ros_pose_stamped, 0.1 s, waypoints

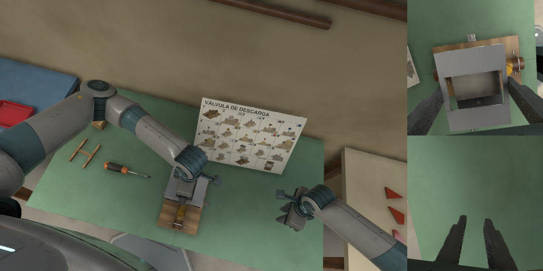R 427 -435 147, 0 0 -100, 99 -12 0, 31. L 380 -75 182, 0 1 -100, -99 -13 0, 106. Base. Camera 165 -131 1037, 45 8 -89, 36 -93 10
right_pose: {position: {x: 0.4269, y: -0.4350, z: 0.1474}, orientation: {x: 0.750, y: 0.662, z: -0.002, w: 0.001}}
right_gripper: {position: 0.0305}
left_pose: {position: {x: 0.3800, y: -0.0749, z: 0.1820}, orientation: {x: -0.753, y: 0.658, z: 0.001, w: 0.003}}
left_gripper: {position: 0.1062}
base: {forward: 0.0000, left: 0.0000, turn_left: 0.000}

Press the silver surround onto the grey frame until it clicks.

right_pose: {position: {x: 0.4270, y: -0.4339, z: 0.1478}, orientation: {x: 0.750, y: 0.662, z: 0.002, w: -0.001}}
left_pose: {position: {x: 0.3799, y: -0.0754, z: 0.1581}, orientation: {x: -0.755, y: 0.656, z: 0.002, w: 0.001}}
left_gripper: {position: 0.0962}
base: {forward: -0.0002, left: -0.0003, turn_left: 0.000}
